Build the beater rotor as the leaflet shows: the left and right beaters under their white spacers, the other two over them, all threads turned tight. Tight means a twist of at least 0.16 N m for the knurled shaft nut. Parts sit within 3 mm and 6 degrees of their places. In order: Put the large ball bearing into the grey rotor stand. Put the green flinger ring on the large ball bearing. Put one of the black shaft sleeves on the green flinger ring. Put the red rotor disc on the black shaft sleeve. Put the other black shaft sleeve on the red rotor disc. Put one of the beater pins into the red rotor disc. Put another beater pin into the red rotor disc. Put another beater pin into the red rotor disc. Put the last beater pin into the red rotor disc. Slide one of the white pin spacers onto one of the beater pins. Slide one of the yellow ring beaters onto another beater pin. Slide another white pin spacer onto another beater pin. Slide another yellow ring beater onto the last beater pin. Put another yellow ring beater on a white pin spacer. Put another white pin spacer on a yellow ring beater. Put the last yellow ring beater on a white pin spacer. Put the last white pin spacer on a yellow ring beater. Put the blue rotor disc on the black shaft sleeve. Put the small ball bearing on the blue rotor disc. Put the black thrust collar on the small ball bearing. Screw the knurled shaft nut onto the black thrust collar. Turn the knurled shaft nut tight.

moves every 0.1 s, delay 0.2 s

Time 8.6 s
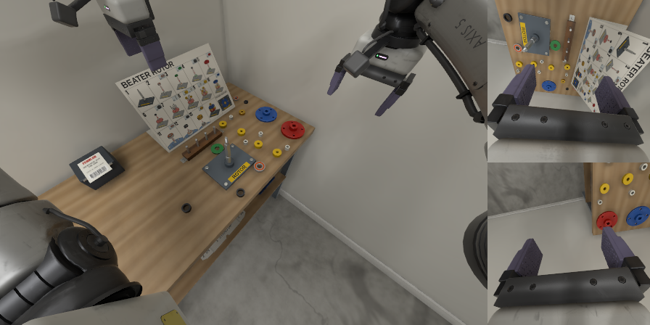C556 R559558331500600500426500567094e556531252 L441549358500600500425500567094e379517306

hold
R500499500 L500499500
R500497500e500497500 L500496500e500497500
R500493500e500492500 L500493500e500493500
R500489500e501488500 L500489500e500488500
R500486500e501485500 L500486500e500485500
R500483500e500482500 L500482500e500482500
R500479500e499480501 L500479500e500480500
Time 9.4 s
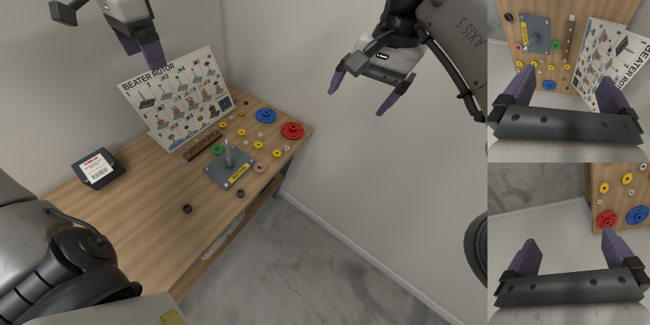C556 R560555330500600500426500567094e556527250 L442546356500600500426500567094e380514305

R500475500e497479501 L500476500e501478500
R500474500e496479502 L500474500e501477499
R500476501e497479501 L500475500e501477499
R500477501e499478501 L500477500e501477500
R500478500e501477500 L500479500e500478501
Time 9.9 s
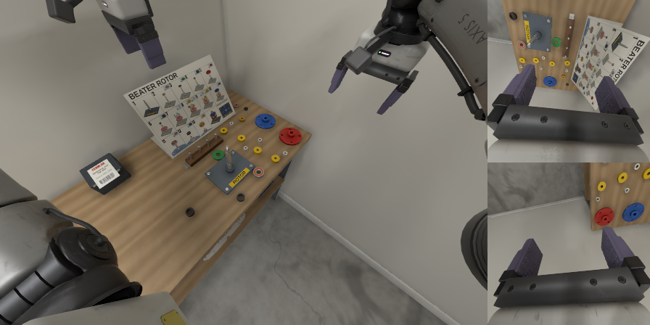C556 R562554330500600500426500567094e557528251 L444545356500600500426500567094e382515305

R500477500e500477500 L500478500e500478500
R500477500e500478500 L500477500e500477500
R500477500e500477500 L500477500e500477500
R500478500e501477500 L500477500e500477500
R500477500e500477500 L500477500e500477500
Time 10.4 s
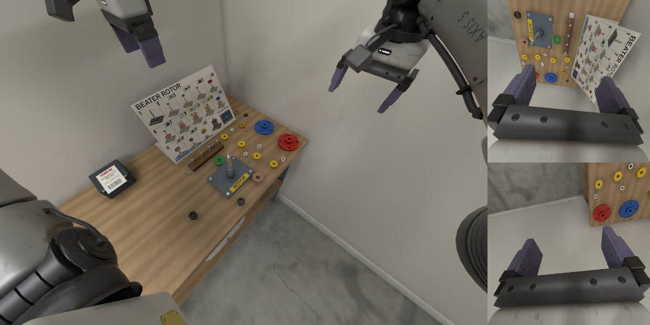C556 R558554328500600500426500567094e553528249 L440546354500600500426500567094e379514303

R500478500e501477500 L500478500e500477500
R500478500e500477500 L500478500e500478500
R501479500e501478500 L500479500e500478500
R500477500e500478500 L500477500e500478500
R500478500e500478500 L500478500e500478500
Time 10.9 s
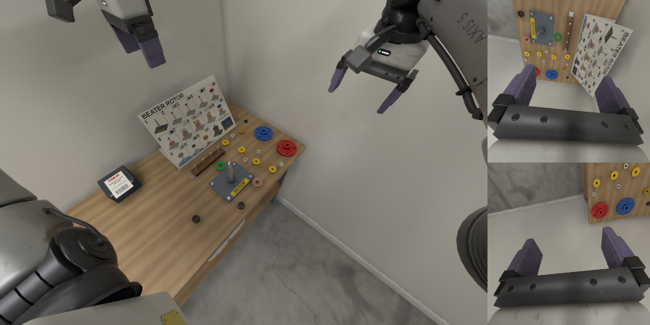C556 R562554328500600500426500568094e557527249 L445545355500600500426500568094e383513304

R500478500e500478500 L500479500e500479500
R500478500e499478500 L500478500e500478500
R500478500e500478500 L500477500e500478500
R500479500e501478500 L500478500e500478500
R500478500e500478500 L500478500e500478500
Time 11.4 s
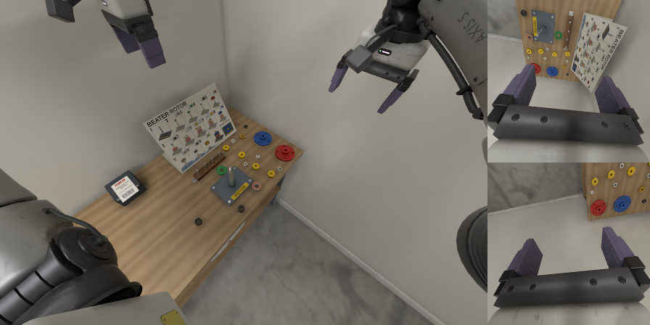C557 R559551327500600500426500567094e554525248 L441542354500600500426500567094e380511302

R500478500e500478500 L500479500e500478500
R500477500e499478500 L500478500e500478500
R500479500e501478500 L500479500e500478500
R500478500e501478500 L500478500e500478500
R500478500e501478500 L500478500e500478500
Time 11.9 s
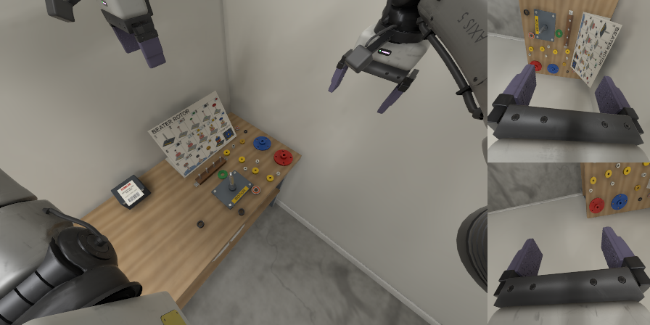C556 R560554329500600500425500566094e556528250 L442545354500600500425500566094e381514302

R500478500e500478500 L500478500e500478500
R500479500e500478500 L500478500e500478500
R500478500e500478500 L500478500e500478500
R500478500e500478500 L500477500e500478500
R500478500e500478500 L500478500e500478500
